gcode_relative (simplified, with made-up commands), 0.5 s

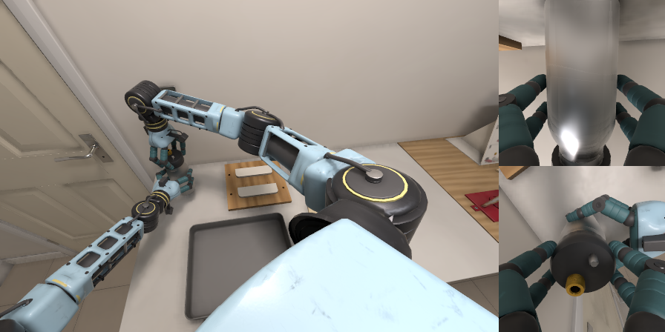R 595 -192 186, 0 0 -100, -42 91 0, 55, tips 19 -35 131, 19 37 131, -19 38 131, -19 -36 131. L 593 -187 97, 58 -74 -35, 78 62 0, 71, tips 19 43 131, 19 -44 131, -19 -43 131, -19 43 131. Base. Head -47 49. Camera 106 -58 643, 45 -48 -76, -73 -68 0

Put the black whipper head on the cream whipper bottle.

T1 G91 G1 X0.0 Y0.7 Z-0.4 A0.0 B0.1 C-56.4 S40.4
T1 M100 (index) 0.0 0.0 -1.0
T2 G91 G1 X0.0 Y0.0 Z0.0 A0.0 B0.0 C0.0 S56.0
